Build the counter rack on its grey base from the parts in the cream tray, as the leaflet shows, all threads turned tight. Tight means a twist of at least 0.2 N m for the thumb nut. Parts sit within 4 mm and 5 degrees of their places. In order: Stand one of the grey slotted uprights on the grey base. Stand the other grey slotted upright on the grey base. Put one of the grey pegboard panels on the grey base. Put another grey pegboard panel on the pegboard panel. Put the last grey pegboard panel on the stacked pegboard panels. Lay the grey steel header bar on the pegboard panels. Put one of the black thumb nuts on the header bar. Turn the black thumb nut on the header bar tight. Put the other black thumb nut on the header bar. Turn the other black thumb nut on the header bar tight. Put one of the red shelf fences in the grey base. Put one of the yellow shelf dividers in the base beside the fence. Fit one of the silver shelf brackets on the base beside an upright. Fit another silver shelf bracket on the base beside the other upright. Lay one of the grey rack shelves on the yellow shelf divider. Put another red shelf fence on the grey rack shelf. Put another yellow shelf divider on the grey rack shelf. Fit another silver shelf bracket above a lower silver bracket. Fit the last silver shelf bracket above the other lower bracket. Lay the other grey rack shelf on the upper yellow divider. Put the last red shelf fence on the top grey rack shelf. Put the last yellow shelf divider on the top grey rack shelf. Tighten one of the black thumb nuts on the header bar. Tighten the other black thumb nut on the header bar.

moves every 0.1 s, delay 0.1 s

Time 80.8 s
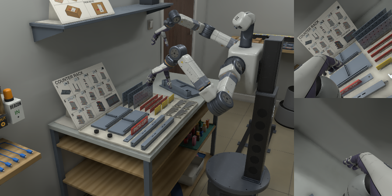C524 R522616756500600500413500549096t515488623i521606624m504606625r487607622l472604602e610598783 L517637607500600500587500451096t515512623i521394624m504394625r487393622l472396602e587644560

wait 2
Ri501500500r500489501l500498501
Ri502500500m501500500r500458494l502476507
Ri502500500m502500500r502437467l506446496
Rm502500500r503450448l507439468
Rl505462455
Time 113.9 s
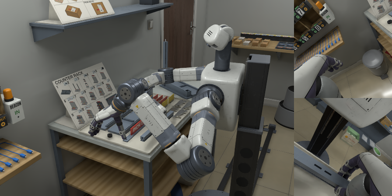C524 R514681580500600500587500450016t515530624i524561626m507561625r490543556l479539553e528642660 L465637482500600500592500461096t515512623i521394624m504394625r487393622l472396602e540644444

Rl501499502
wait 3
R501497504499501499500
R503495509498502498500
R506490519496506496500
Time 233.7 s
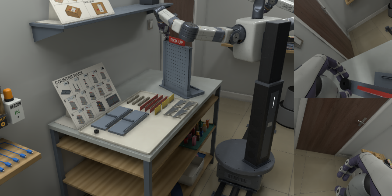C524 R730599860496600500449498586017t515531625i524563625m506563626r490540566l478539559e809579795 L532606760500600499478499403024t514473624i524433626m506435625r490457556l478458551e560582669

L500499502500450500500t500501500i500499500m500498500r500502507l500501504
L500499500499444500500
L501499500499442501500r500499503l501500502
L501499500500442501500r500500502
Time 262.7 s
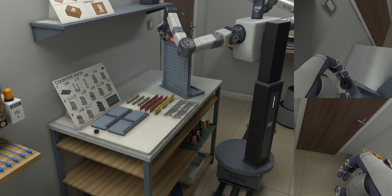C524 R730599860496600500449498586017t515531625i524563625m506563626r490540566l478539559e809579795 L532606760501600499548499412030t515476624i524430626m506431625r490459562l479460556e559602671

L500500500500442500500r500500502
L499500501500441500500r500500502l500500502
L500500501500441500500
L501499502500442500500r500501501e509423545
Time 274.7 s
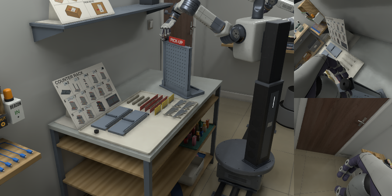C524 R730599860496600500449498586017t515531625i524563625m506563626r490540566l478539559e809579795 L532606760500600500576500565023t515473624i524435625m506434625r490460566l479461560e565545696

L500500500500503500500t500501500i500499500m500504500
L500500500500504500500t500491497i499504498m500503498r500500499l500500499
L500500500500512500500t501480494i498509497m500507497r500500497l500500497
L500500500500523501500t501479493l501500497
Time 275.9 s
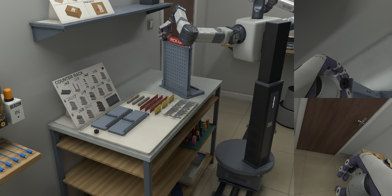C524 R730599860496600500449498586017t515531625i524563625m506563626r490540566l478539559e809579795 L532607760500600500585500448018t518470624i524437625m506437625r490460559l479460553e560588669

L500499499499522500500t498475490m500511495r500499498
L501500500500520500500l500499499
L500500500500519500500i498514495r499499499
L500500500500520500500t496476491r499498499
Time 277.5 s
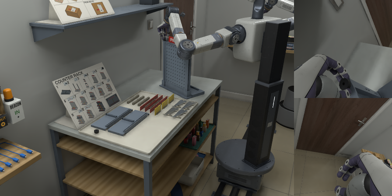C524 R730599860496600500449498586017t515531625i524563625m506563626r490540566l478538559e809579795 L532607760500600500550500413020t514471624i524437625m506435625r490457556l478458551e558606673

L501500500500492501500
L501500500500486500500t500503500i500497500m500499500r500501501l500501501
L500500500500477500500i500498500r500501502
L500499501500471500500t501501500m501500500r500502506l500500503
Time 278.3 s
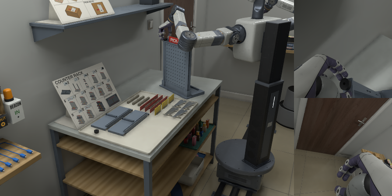C524 R730599860496600500449498586017t515531625i524563625m506563626r490540566l478539559e809579795 L532607760500600500583500444029t515476624i523431625m506431625r490459561l478460555e559590669

Lr500500502
Lr500500502l500500502
Lr500500502
Lt500496500i500505500m500505500r500501502
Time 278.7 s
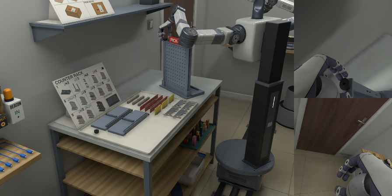C524 R730599860496600500449498586017t515531625i524563625m506563626r490540566l478538559e809579795 L532607760500600500585500448030t515476624i523431625m506431625r490459564l478461558e560587669

hold
Lt500496500i500505500m500505500
Lt500499500i500505500m500505500
Lt500501500i500501500m500505500
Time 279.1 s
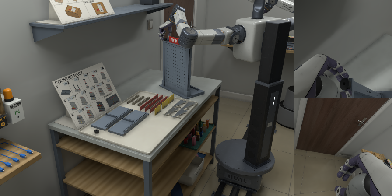C524 R730599860496600500449498586017t515531625i524563625m506563626r490540566l478539559e809579795 L532607760500600500585500448022t515473624i524436626m506436625r490460566l478461559e560587669

Lt501495499i500503499m500502499
Lt502481495i499508497m500506497r500500498l501499499
Lt503473491i498512496m500510495r500500497l501499497
Lt503475491i498512496r500500497
Li498513496m499511495r500500497l501500498
Lr500500497l500500498
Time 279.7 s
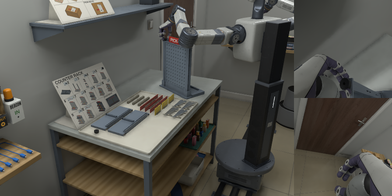C524 R730599860496600500449498586017t515531625i524563625m506563626r490540566l478539559e809579795 L532607760500600500585500448018t514470624i524437625m506438625r490460563l479460556e560587669

Lt503477492l500500498
L500500500500502500500i498514495r500500497l500500498
L500500500500504500500
L500500500500506500500r500499497l500499498
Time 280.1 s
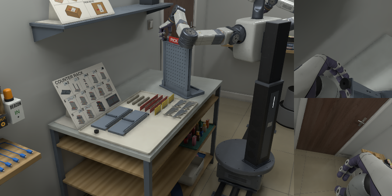C524 R730599860496600500449498586017t515531625i524563625m506563626r490540566l478539559e809579795 L532607760500600500584500446018t514470624i524437625m505438625r490460560l479460554e560588669

L500500500500508500500
L500500500500510500500
L500500500500512500500t503475491i497514495m500511495r500499499l500499498
L500500500500512500500t502471489i497516494m500512495r500499499
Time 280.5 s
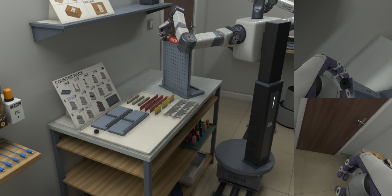C524 R730599860496600500449498586017t515531625i524563625m506563626r490540566l478538559e809579795 L532607760499600500578500437017t516470624i524437625m505439624r490459557l478459552e559595670

L500500500500512500500t502468486i497518493m500513494
L500500500500511500500t501467486i497519493r500499499
L501500500500512500500
L501500500500511500500t499467485r499499499
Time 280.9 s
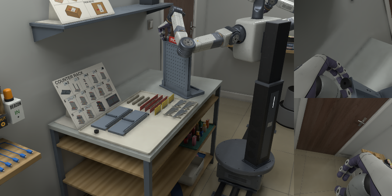C524 R730599860496600500449498586017t515531625i524563625m506563626r490540566l478539559e809579795 L532607760500600500567501426016t519470624i523437626m505441624r490458556l478458551e558602672

L500500500500508500500
L500500500500505500500t497468486i498521492
L501500500500504500500
L501500500499504500500
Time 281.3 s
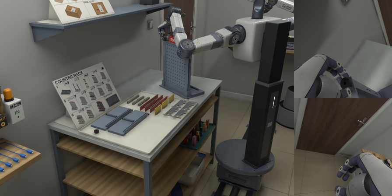C524 R730599860496600500449498586017t515531625i524563625m506563626r490540566l478538559e809579795 L532607760500600500559501420016t520469624i525436626m505441624r489457556l478458551e558605673

L500499500499504500500t495468486
L500499500500504500500
L500499500500504500500
L500500500500505500500
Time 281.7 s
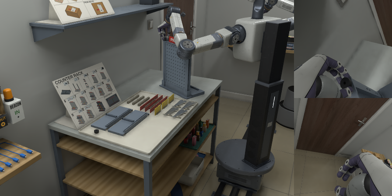C524 R730599860496600500449498586017t515531625i524563625m506563626r490540566l478539559e809579795 L532607760500600500555500416015t520469624i526437626m505441624r489457556l478458551e558606673

L500499500500505500500t494469486
L501499500500505500500
L501499500500504500500
L501499500500504500500t492469486
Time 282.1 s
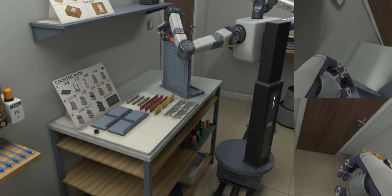C524 R730599860496600500449498586017t515531625i524563625m506563626r490540566l478539559e809579795 L532607760500600500551500414015t520469624i526437626m505441624r489457556l478458551e558606674

L501499500500505500500
L500499500500505500500
L500499500500505500500
L501500500500499500500
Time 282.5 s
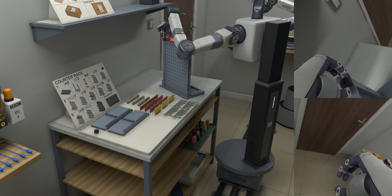C524 R730599860496600500449498586017t515531625i524563625m506563626r490540566l478538559e809579795 L532607760500600500546500411015t520469624i526437626m505441624r489457556l478458551e558607674

Lt491469486i495520492m501511495
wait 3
Lt494478491i496514495m500508496
Lt498493498i499504499m500503499
Lt500501500i500499500m500499500
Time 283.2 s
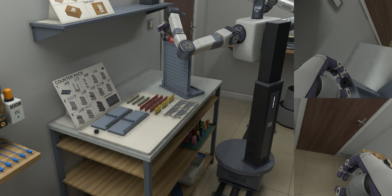C524 R730599860496600500449498586017t515531625i524563625m506563626r490540566l478538559e809579795 L532607760500600500548500412016t518469624i525437626m505440625r489457556l478458551e558607674

Lt500503500i501497500m500497500
L500500500t499505500i500495500m500494500r500500501
Lt497508500i499494499m501490500r500501502l500501501
Lt497505500i498496499m501490500r500502506l501502505
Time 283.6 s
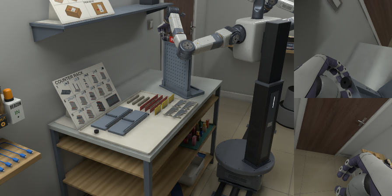C524 R730599860496600500449498586017t515531625i524563625m506563626r490540566l478538559e809579795 L532607760500600500548500412025t519473624i526432626m505435625r490457556l478458551e558607674

Lm501495501r500501504l500501504
Lt498501501m500500501l501501506
Lt498501501i500501501r501502503
Lm500501500r501502504l501501504
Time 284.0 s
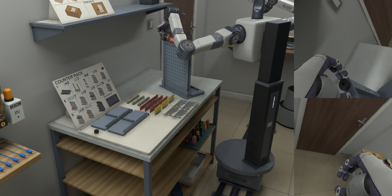C524 R730599860496600500449498586017t515531625i524563625m506563626r490540566l478538559e809579795 L532607760500600500548500412033t516477624i524429625m506429626r490459561l478461557e558607674

Lt498501500i500501500l500500502
Lr500500502l500500501
hold
L500499500r499499501
L500496500t501500500
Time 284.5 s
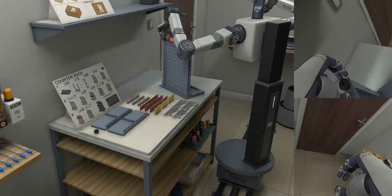C524 R730599860496600500449498586017t515531625i524563625m506563626r490540566l478539559e809579795 L532607760500600500548500412032t514477625i524430625m506430625r490461565l479461559e558607674

L500492500r500499501
L500487500
L500484500
L500482500
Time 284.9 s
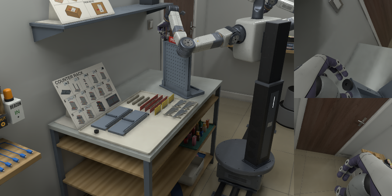C524 R730599860496600500449498586017t515531625i524563625m506563626r490540566l478539559e809579795 L532603760500600500548500412032t515477625i524430625m506430625r490460566l479461559e558602673

L501485500
L500489500
L500495500
hold
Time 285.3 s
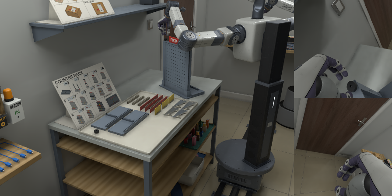C524 R730599860496600500449498586017t515531625i524563625m506563626r490540566l478538559e809579795 L532598760500600500548500412032t515477625i524430625m506430625r490460566l479461559e559592670

hold
R500499500 L500499500
R500494500e500494500 L500494500e500495500
R500486500e500486500 L500486500e500487501
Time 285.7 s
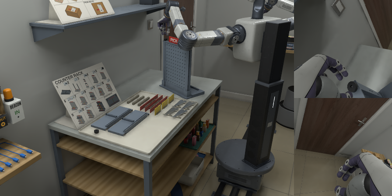C524 R730599860496600500449498586017t515531625i524563625m506563626r490540566l478538559e809579795 L532597760500600500548500412032t515477625i524430625m506430625r490460566l479461559e559591669

R500478500e500478500 L500478500e500478500
R500474500e500476501 L500474500e501472499
R500474500e500475500 L500474500e501473499
R500479500e500476498 L500479500e499482502
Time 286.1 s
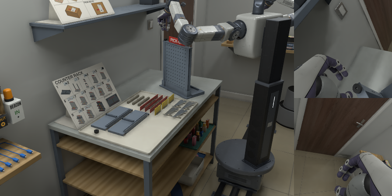C524 R730590860496600500449498586017t515531625i524563625m506563626r490540566l478539559e809572795 L532588760500600500548500412032t515477625i524430625m506430625r490460566l479461559e560583669

R500488500e500484498 L500488500e498491503
hold
L500500500
hold
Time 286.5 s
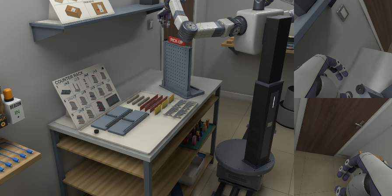C524 R730586860496600500449498586017t515531625i524563625m506563626r490540566l478539559e809566795 L532584760500600500548500412032t515477625i524430625m506430625r490460566l479461559e559578670

hold
hold
hold
B499502504
B497506510
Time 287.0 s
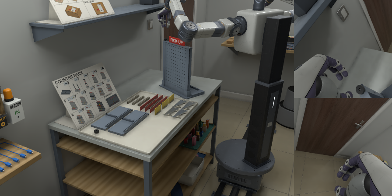C524 R730586860496600500449498586017t515531625i524563625m506563626r490540566l478538559e809566795 L532584760500600500548500412032t515477625i524430625m506430625r490460566l479461559e559578670

B494511518
B492516525
B490520532
B488525538
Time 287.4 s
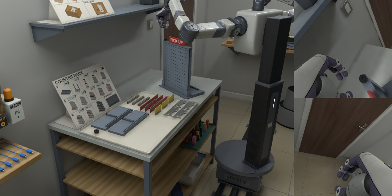C524 R722586858496600499445498584017t515531625i524563625m506563626r490540566l478538559e803566796 L529584749500600500552500414032t515477625i524430625m506429625r490460566l479461559e560578659

B488529544
B487535550
B485540556
B485545561
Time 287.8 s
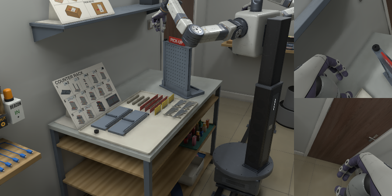C524 R698586850496600499435499576017t515531625i524563625m506563626r490540566l478538559e786566799 L520584717500600500562500422032t515477625i524430625m506429625r490460566l479461559e562578632

B486551566
B488556570
B490561574
B492564576
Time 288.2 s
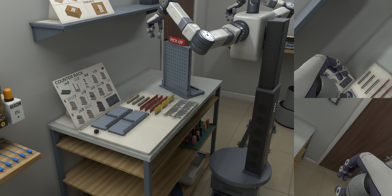C524 R660586831496600498421499562017t515531625i524563625m506563626r490540566l478538559e756566798 L511584666500600500576500435033t515477625i524430625m506429625r490460566l479461559e569578591

B496569579
B500572581
B504573583
B509573583
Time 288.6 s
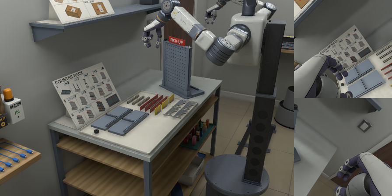C524 R613586799497600497409499542017t515531625i524563625m506563626r490540566l478539559e715566790 L508584604500600500589500455033t515477625i524430625m506429625r490460566l479461559e581578545

B514573584
B518572584
B522569582
B525565580
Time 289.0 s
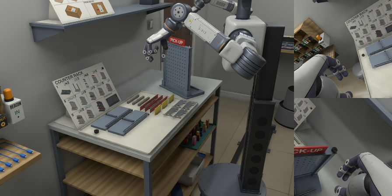C524 R566586757498600497402499518017t515531625i524563625m506563626r490540566l478539559e667566773 L512584542500600500598500478033t515477625i524430625m506429625r490460566l479461559e598578503

B528562579
B530556575
B532551572
B532546569
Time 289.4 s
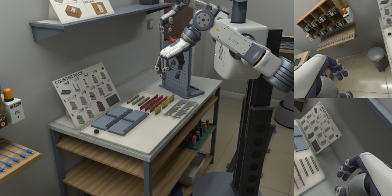C524 R526586710499600497400499495017t515531625i524563625m506563626r490540566l478538559e620566751 L524584489500600500600500502033t515477625i524430625m506429625r490460566l479461559e616578471

B531540564
B530535560
B528529554
B525524548
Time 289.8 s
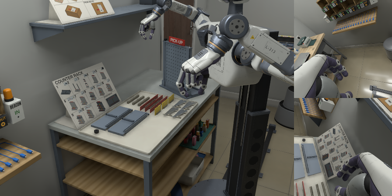C524 R498586670500600496403499475017t515531625i524563625m506563626r490540566l478538559e583566728 L539584452500600500598500521033t515477625i524430625m506429625r490460566l479461559e633578453

B522520542
B519516536
B516512529
B512509522
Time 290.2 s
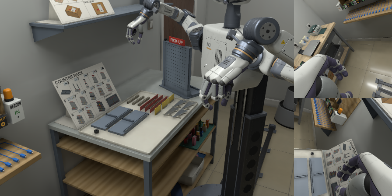C524 R482586641500600496407499462017t515531625i524563625m506563626r490540566l478538559e556566708 L552584430500600500594500535033t515477625i524430625m506429625r490460566l479461559e646578444

B508506515
B504503508
hold
hold
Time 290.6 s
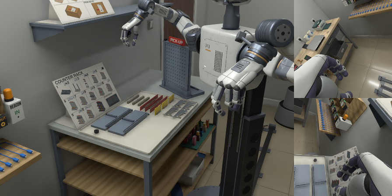C524 R478586632500600496409499459017t515531625i524563625m506563626r490540566l478538559e551566704 L556584425500600500592500538033t515477625i524430625m506429625r490460566l479461559e649578443

hold
hold
hold
hold
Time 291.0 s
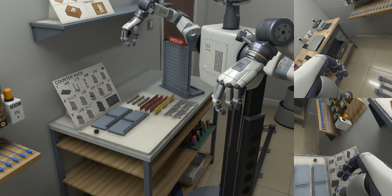C524 R478586633500600496409498459017t515531625i524563625m506563626r490540566l478539559e551566704 L557584426500600500592500538033t515477625i524430625m506429625r490460566l479461559e649578443

R498501500
R492505499498502499500
R482511498497504498500e485506498
R473517495496507497500e476512497
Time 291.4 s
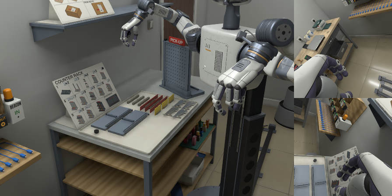C524 R477587633500600495409498459017t515531625i524563625m506563626r490540566l478538559e550566704 L557584425500600500592500538033t515477625i524430625m506429625r490460566l479461559e649578443

R464525492495509496500e469515495
R457534489494511495500e464517492
R452544486495512495500e459519488
R450553482496514495500e454522483
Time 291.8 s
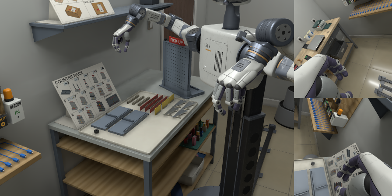C524 R464596630505599488405501470017t515531625i524563625m506563626r490540566l478539559e539571702 L557584425500600500592500538033t515477625i524430625m506429625r490460566l479461559e649578443

R450563477497514494500e452524478
R452572472499514495500e450527473
R457579467502513496500e451528468
R463583463504511498500e453529463
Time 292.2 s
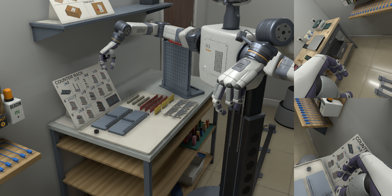C524 R445619621510598482401508487017t515531625i524563625m506563626r490540566l478539559e520581694 L557584425500600500592500538033t515477625i524430625m506429625r490460566l479461559e649578443

R471582461505509499500e457528460
R478580460506507501500e462528458
R485574461507505503500e467524458
R491569462507502505500e472524458
